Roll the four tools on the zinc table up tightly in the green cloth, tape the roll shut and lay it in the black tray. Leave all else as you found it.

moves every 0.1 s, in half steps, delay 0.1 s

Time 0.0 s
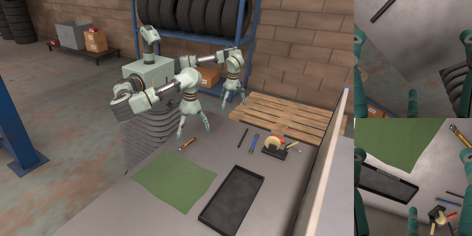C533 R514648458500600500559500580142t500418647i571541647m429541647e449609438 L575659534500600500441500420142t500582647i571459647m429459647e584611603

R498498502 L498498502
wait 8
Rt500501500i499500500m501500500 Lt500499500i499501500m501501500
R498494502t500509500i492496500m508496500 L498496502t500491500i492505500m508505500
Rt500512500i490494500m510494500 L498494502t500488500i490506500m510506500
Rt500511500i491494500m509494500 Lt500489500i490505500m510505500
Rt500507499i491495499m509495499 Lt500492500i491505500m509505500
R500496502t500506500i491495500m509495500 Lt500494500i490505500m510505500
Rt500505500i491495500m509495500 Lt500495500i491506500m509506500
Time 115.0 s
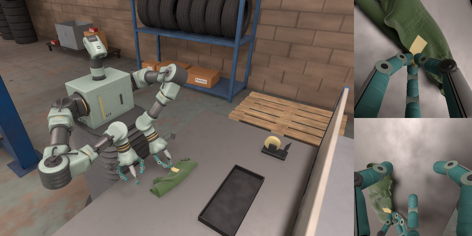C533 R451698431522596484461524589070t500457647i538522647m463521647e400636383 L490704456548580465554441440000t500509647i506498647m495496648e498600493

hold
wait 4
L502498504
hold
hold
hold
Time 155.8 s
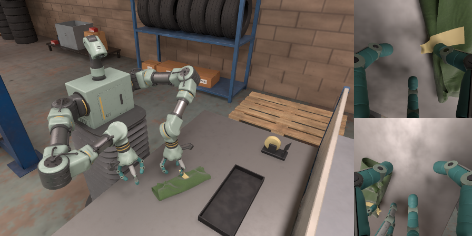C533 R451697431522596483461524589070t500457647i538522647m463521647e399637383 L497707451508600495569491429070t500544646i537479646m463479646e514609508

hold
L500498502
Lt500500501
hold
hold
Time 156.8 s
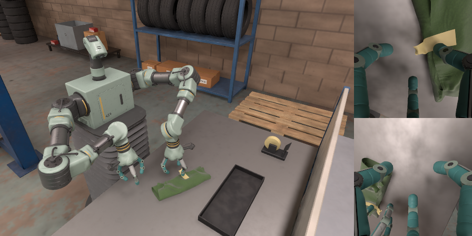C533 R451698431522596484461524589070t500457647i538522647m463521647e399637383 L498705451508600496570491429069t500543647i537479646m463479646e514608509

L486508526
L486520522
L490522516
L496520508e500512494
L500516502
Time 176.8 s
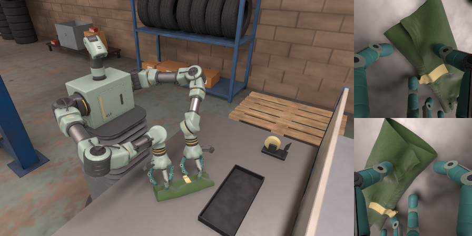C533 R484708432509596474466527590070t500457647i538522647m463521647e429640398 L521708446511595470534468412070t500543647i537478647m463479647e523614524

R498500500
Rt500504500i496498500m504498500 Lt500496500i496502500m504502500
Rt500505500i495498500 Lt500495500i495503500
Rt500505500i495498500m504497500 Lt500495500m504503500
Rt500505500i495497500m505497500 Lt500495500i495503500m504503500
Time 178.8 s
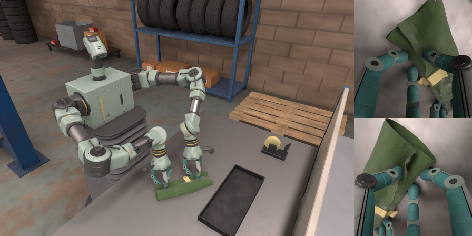C533 R483709432510596474466528590027t500475648i516511648m484510647e429641398 L521709446511595470534467412025t500525647i515491648m484490647e523616524

Rm506495499 Li493505498m505504499
Rt500503499m506495499 Li497502499m505504500
Rm505495499 Lm505504500
Rm506494499 Lt500498499m505504499
Rm506494499 Lm506505499
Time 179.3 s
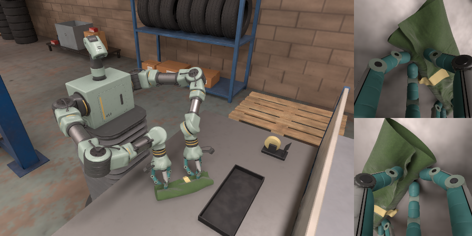C533 R484709432510596474466528590024t500474648i517510647m489509648e429641398 L521709446511595470533468412019t500527647i512493648m489493648e523616524

Rt500509497i492495496m509492494 Lm507505498
Rt500522491i477486486m523483482 Lt500499499m507505498
Rt500533482i467480473m534477466 Lt500487495i484509490m516511488
Rt500536479i468479471m533477465 Lt500475488i471517477m528518475
Lt500466481i464521465m536523461
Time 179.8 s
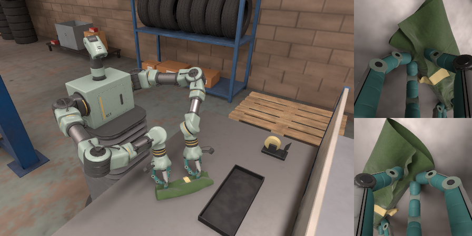C533 R484709432510596474466528590015t500475647i509509644m495507646e429641398 L521709446511595470533468412014t500527646i509495646m494495648e523616524

R496502502t500534480
Rt500533481 Li467521467m535523462
L500506502t500478488i469513472m532517467
R496504502
L498508504
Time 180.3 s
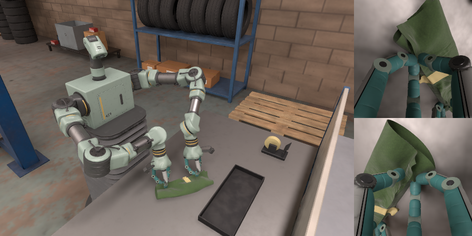C533 R484709432510596474466528590013t500478646i509509644m495508646e429641398 L521708446512594469533467412001t500516642i505503642m497500645e523616524

hold
R496504502500500502500 Lt500478487i468513471m533517466
hold
R496506502 L498510504
hold
R496506504
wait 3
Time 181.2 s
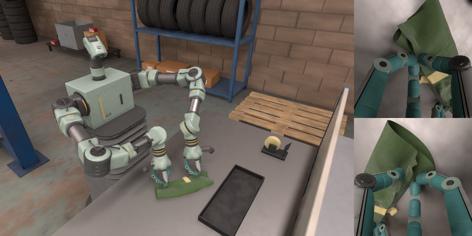C533 R484709432510596474467528590013t500478646i508509644m495508646e429641398 L521708446512594469533466412001t500516642i505503642m497500645e523616524

hold
R498504500
L498508504
L498508502
R498502498
L500508502
L500506502
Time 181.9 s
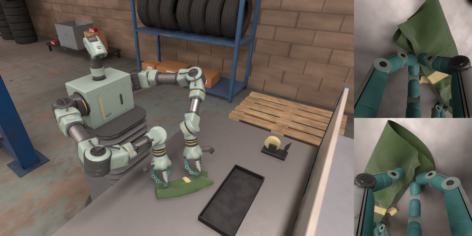C533 R484709432510596474466528590013t500478646i509509644m495507646e429641398 L521708446512594469533467412001t500516642i505503642m497500645e523616524

hold
R498502500 L498506502
hold
hold
R500490496 L500494500
R500478492 L502482494
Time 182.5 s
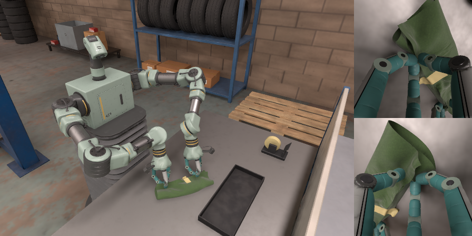C533 R484709431510596474466528590012t500478646i509509644m495508646e429641398 L522708445512594469533467412001t500516642i505503642m497500645e523616524

R502466488 L504470490
R504460488 L502462486
R504458488t500529484i472480474m531477468 L502460488
R502460488t500525487i476482479m527479474 L502462490
R502470492t500521490i480484484m523481479 L502472494
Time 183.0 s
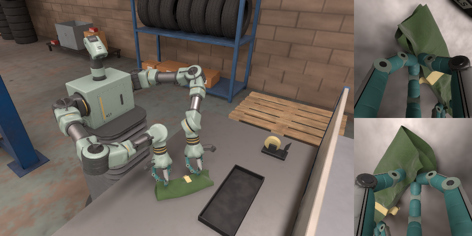C533 R485703429509596474466527590012t500480645i509509644m496508646e428637397 L522702443511595470534468412001t500516642i505503642m497500645e522613523

Rt500517492i484487488m519483484
R498494500i483492489m520489485
Rt500511495i482491488m521488484
Ri481491487m522488482
Rt500513494i479490486m523487481
Rt500514493i478490485m524486480
R498494502t500514492i477489484m525486479 L498494502
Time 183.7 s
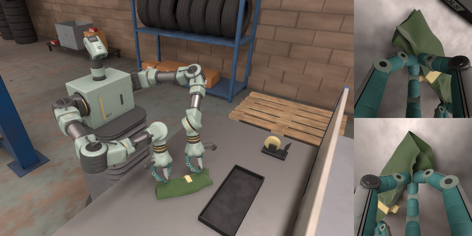C533 R485700428509596474466528590002t500488643i509503643m495502645e427634397 L523700442511595470533468411001t500516642i505503642m497500645e522611523

R500482496t500515491i476488482m527485477 L500482496
R502466492t500516490m527485476 L502466492
R504452486t500517490i475488480m528484475 L504450486
R504444484t500518489i474487479m529484474 L504444484
R504444484i473487479m530483473 L504444484
R504448486t500519489i473486478m530483472 L504448486
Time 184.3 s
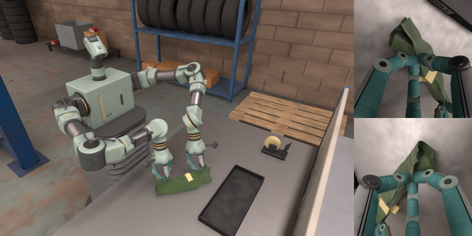C533 R486694426509596474466527590001t500488643i509503643m495502645e427630396 L524694440511595470533468411001t500516642i505503642m497500645e521608523

R502464492t500520488i472486477m531483471 L502464492
Rt500521487i471485475m532482469
Rt500521486i470485474m533482468
Rt500522486i469484473m533481467
Rt500523485i469484472m534481466
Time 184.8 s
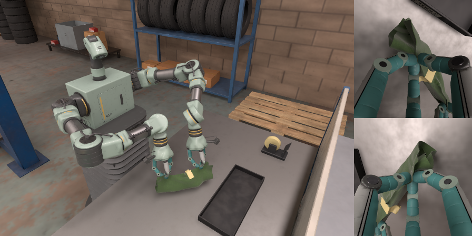C533 R486688424509596474466527590001t500488643i509503644m496502645e426625396 L524688438511595470534468411001t500516642i505502642m497500645e520605522

Rm534481465
hold
hold
hold
hold
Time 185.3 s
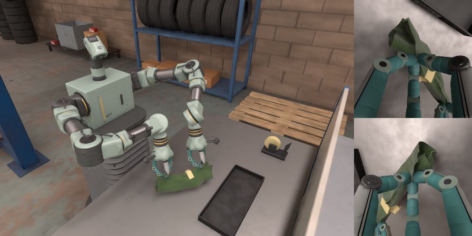C533 R487688424509596474466527590001t500488643i509503644m496502645e426625396 L524688438511595470534468411001t500516642i505502642m497500645e520605522

hold
hold
R520486492498496498500 L516486498498496500500
R544478481496492496500 L536478495498490498500
R566470473494488494500 L556468493496486498500
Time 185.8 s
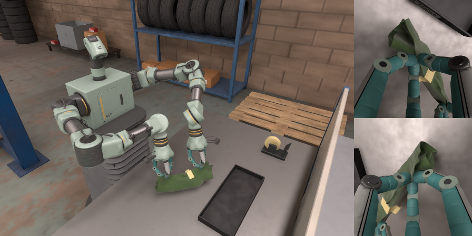C533 R488687423510596474465528589001t500488643i509503644m496502645e426625396 L526687438512595470534467412001t500516642i505502642m497500645e520605522

R573470469494486492500 L564468493496484498500
R575472469494486492500 L568470491494482496500
R579474467494484490500 L572474489494478496500
R585478465492480488500 L578480489494472494500
R591484460490474486500 L584486487492466494500
